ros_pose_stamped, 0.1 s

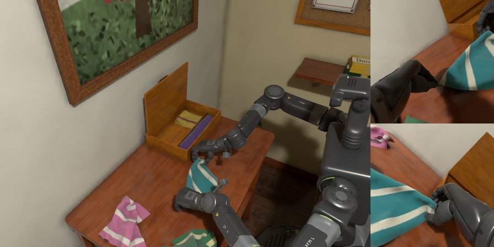R 602 59 38, 25 10 -96, 95 18 26, 36, tips 15 21 125, 21 72 125, 4 71 125, -12 70 122, -28 74 109. L 545 311 51, 22 -16 -96, -97 8 -24, 0, tips 11 -43 125, 19 -49 125, 3 -49 127, -12 -47 122, -28 -49 109. Camera 237 894 982, 37 -69 -62, -88 -47 0
right_pose: {position: {x: 0.6018, y: 0.0591, z: 0.0376}, orientation: {x: 0.629, y: 0.766, z: 0.119, w: 0.064}}
right_gripper: {position: 0.0357}
right_thumb: {thumb_x: 0.0151, thumb_y: 0.0209, thumb_z: 0.1247}
right_index: {index_x: 0.0208, index_y: 0.0723, index_z: 0.1255}
right_middle: {middle_x: 0.0039, middle_y: 0.0709, middle_z: 0.1254}
right_ring: {ring_x: -0.0124, ring_y: 0.0703, ring_z: 0.1215}
right_little: {little_x: -0.0279, little_y: 0.0739, little_z: 0.1094}
left_pose: {position: {x: 0.5452, y: 0.3108, z: 0.0512}, orientation: {x: -0.664, y: 0.735, z: -0.135, w: 0.030}}
left_gripper: {position: 0.0000}
left_thumb: {thumb_x: 0.0112, thumb_y: -0.0429, thumb_z: 0.1250}
left_index: {index_x: 0.0189, index_y: -0.0486, index_z: 0.1249}
left_middle: {middle_x: 0.0034, middle_y: -0.0491, middle_z: 0.1269}
left_ring: {ring_x: -0.0122, ring_y: -0.0470, ring_z: 0.1219}
left_little: {little_x: -0.0276, little_y: -0.0487, little_z: 0.1093}

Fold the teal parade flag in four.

right_pose: {position: {x: 0.6016, y: 0.0591, z: 0.0323}, orientation: {x: 0.632, y: 0.764, z: 0.108, w: 0.066}}
right_gripper: {position: 0.0355}
right_thumb: {thumb_x: 0.0151, thumb_y: 0.0219, thumb_z: 0.1247}
right_index: {index_x: 0.0207, index_y: 0.0727, index_z: 0.1256}
right_middle: {middle_x: 0.0037, middle_y: 0.0724, middle_z: 0.1254}
right_ring: {ring_x: -0.0123, ring_y: 0.0727, ring_z: 0.1213}
right_little: {little_x: -0.0271, little_y: 0.0745, little_z: 0.1089}
left_pose: {position: {x: 0.5450, y: 0.3108, z: 0.0513}, orientation: {x: -0.664, y: 0.735, z: -0.135, w: 0.030}}
left_gripper: {position: 0.0002}
left_thumb: {thumb_x: 0.0177, thumb_y: -0.0678, thumb_z: 0.1146}
left_index: {index_x: 0.0196, index_y: -0.0351, index_z: 0.1186}
left_middle: {middle_x: 0.0047, middle_y: -0.0406, middle_z: 0.1224}
left_little: {little_x: -0.0270, little_y: -0.0490, little_z: 0.1092}
